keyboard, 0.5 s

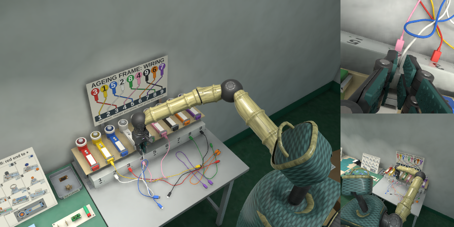R -134 1320 1113, -1 100 2, -82 0 -57, 12. Camera 1464, 1 68 73, 100 -2 0

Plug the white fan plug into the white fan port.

> d1 f1 s3 i1 j1 x12
